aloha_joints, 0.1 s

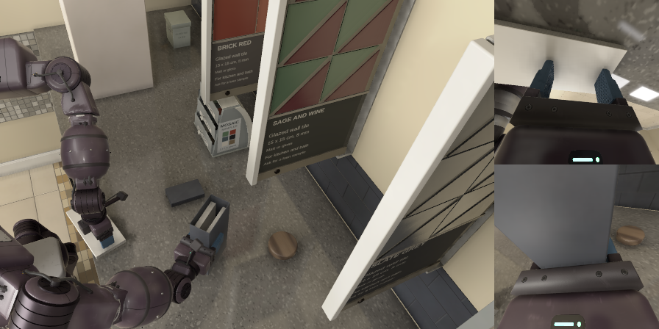R joints 85 82 -118 93 -103 -47 17, 668 -395 1074, 79 62 -1, 62 -79 1, 58. L joints 110 3 -106 91 -80 54 -60, 399 -194 937, 1 0 -100, 26 -96 0, 70. Torso joints 260. Camera 429 -949 2077, 34 56 -76, 90 -42 9
[1.915, 0.051, -1.852, 1.592, -1.402, 0.943, -1.045, 0.74, 1.487, 1.432, -2.061, 1.625, -1.791, -0.812, 0.304, 0.62, 0.260]

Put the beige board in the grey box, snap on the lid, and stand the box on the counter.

[1.906, 0.035, -1.859, 1.611, -1.435, 0.936, -0.980, 0.74, 1.488, 1.433, -2.060, 1.625, -1.791, -0.814, 0.305, 0.52, 0.260]
